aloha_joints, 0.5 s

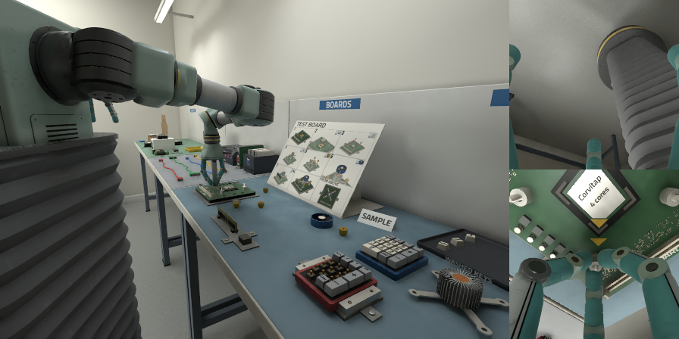R joints 75 49 -85 92 -132 101 57, 519 -304 40, 0 0 -100, -71 71 0, 7, tips 0 -11 146, 11 6 146, -10 6 146. L joints 108 27 -87 106 -112 118 -50, 444 90 283, 0 0 -100, 0 -100 0, 142, tips 0 82 147, 71 -41 147, -71 -41 147. Torso joints 376. Base. Camera -410 -476 300, 97 2 -22, 1 -100 -1
[1.883, 0.476, -1.526, 1.848, -1.949, 2.060, -0.869, 1.00, 0.000, 0.082, 0.147, 0.071, -0.041, 0.147, -0.071, -0.041, 0.147, 1.311, 0.852, -1.486, 1.614, -2.297, 1.767, 1.002, 0.05, 0.000, -0.011, 0.146, 0.011, 0.006, 0.146, -0.010, 0.006, 0.146, 0.376, 0.000, 0.000, 0.000]

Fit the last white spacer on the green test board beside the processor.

[1.883, 0.475, -1.526, 1.848, -1.949, 2.060, -0.869, 1.00, 0.000, 0.082, 0.147, 0.071, -0.041, 0.147, -0.071, -0.041, 0.147, 1.292, 0.848, -1.485, 1.606, -2.302, 1.747, 1.008, 0.00, 0.000, -0.003, 0.142, 0.002, 0.001, 0.140, -0.001, 0.000, 0.140, 0.376, 0.000, 0.000, 0.000]
